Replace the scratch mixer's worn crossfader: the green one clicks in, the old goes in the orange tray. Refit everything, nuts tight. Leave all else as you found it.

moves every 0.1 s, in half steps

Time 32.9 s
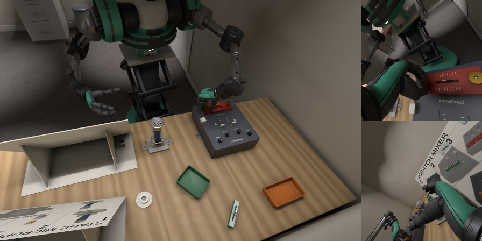C549 R446632388599484502502499400096t515488623i521606624m504606625r487607622l472604602e370641491 L545661415499600499567500426020t515472624i524437626m507437626r490460566l479461559e570604475

Lt500496499m500502499
L502500500t501490497i499505498m499505497r500500497l500499498
L502500500502490500500t501484495i498508497m499509496l501500497
L502500500500452500500i498509497r500500497l501500497e525500529
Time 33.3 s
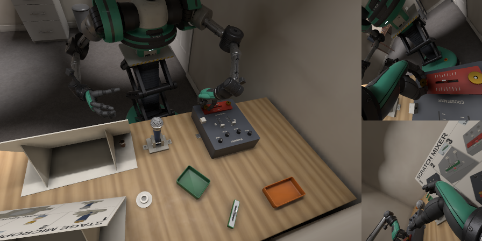C549 R446632388599484502502499400096t515488623i521606624m504606625r487607622l472604602e370641491 L545661415500600500569500428017t515470624i524437625m506437625r490460564l479461558e570604475

L502498500500414500500t501484495i498509497m500509497r500500497l501499498
L502498501500396500500i498510497r500500497l500500498
L502498500499392502500r500500497l500500498e558502589
L502498500499392502500r500500497l500500498
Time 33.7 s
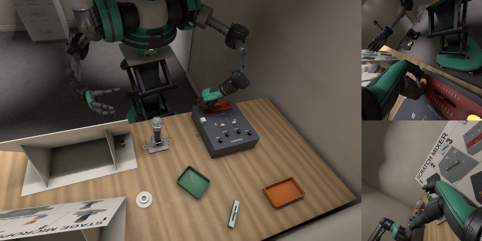C549 R446632388599484502502499400096t515488623i521606624m504606625r487607622l472604602e370641491 L545662415501600500599499489017t514469624i524438625m506437625r490460561l479460555e581605490

L504496499499392502500
L501498498499392502500t503485496r500499497l500499498
L501498498499396502500e526478574
L501496498499404502500
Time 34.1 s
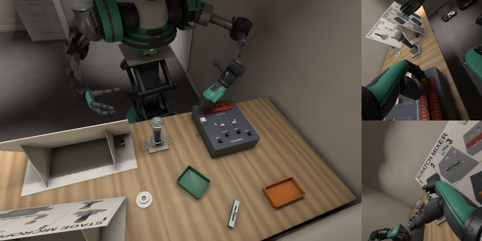C549 R446632388599484502502499400096t515488623i521606624m504606625r487607622l472604602e370641491 L545662415500600501578499562017t515469624i524438626m506438625r490459557l479460552e588603507

L500498498498412500500r499499499l500499499
L500498500498416500500
L500498500500416500500
L500500498500414502500t501484495r500498499
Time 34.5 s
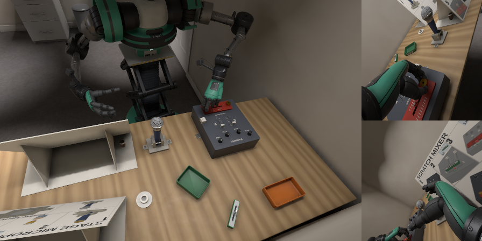C549 R446632388599484502502499400096t515488623i521606624m504606625r487607622l472604602e370641491 L545662416500600501527499596017t515470624i524438625m506438625r490458557l478459551e590600513

L500500498498406500500
L498498499498398500500
L498498499500394500500
L498500499500394502500
